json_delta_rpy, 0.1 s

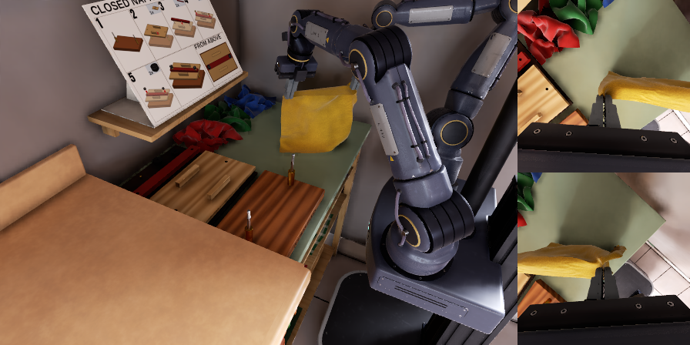R 352 -289 226, 20 0 -98, -70 -70 -14, 2. L 515 -127 226, 21 -12 -97, -71 -70 -7, 2. Base. Camera 161 797 680, 35 -71 -61, -89 -45 1

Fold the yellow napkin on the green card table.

{"right": {"position": {"x": 2.4, "y": -8.9, "z": 8.2}, "rotation": {"roll": -0.7, "pitch": -0.7, "yaw": 3.1}, "grip": 0.01}, "left": {"position": {"x": -5.3, "y": 1.8, "z": 8.5}, "rotation": {"roll": -0.6, "pitch": -0.5, "yaw": 3.3}, "grip": 0.01}}
